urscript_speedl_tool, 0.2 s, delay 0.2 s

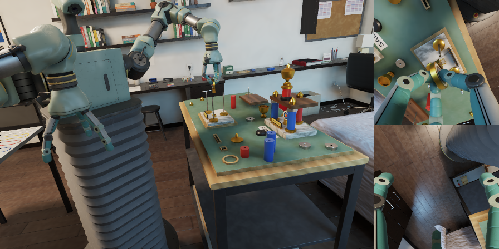R -294 230 510, 0 100 0, 74 0 67, 142, tips 0 -82 147, 71 41 147, -71 41 147. L 110 219 1088, 0 100 -1, -99 0 -13, 2, tips 0 13 145, 5 -5 145, -5 -5 144. Base. Camera 463, -4 37 93, 99 10 0

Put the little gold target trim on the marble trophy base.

speedl(in_tool([-0.002, 0.001, 0.001, 0.00, 0.00, 0.00]), a=5) # right
rq_move(0) # right
set_thumb([0.000, 0.000, 0.000]) # right
set_index([0.000, 0.000, 0.000]) # right
set_middle([0.000, 0.000, 0.000]) # right
speedl(in_tool([-0.074, -0.014, 0.192, 0.00, 0.00, 0.00]), a=5) # left
rq_move(185) # left
set_thumb([0.000, 0.000, 0.000]) # left
set_index([0.000, 0.000, 0.000]) # left
set_middle([0.000, 0.000, 0.000]) # left
set_base([0.000, 0.000, 0.00])
